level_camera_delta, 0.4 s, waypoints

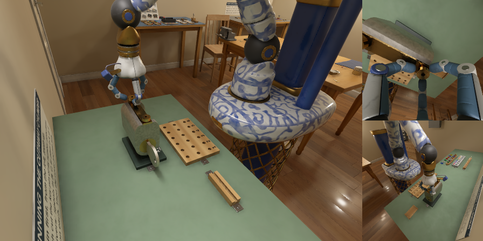R -134 340 583, 0 100 0, -50 0 87, 31, tips 0 -24 133, 21 11 132, -21 12 133. Base. Camera 514, 4 58 82, 100 -7 0

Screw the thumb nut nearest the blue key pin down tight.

R500500500499388499501t500500500i500500500m500500500 B500500500
